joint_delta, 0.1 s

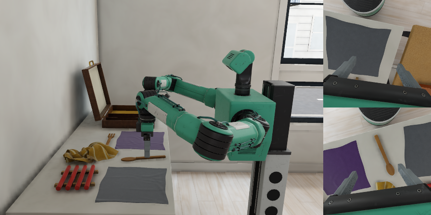R joints 101 41 -84 114 -77 99 -102, 499 -150 214, 0 0 -100, 7 100 0, 102. L joints 110 56 -93 115 106 -97 60, 502 266 221, 0 0 -100, -1 100 0, 102. Torso joints 581. Base. Camera 465 1368 686, -2 -97 -25, -100 1 2

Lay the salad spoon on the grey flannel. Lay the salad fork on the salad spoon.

R495520493448483507512495 L490438507493504515563495 B500500500
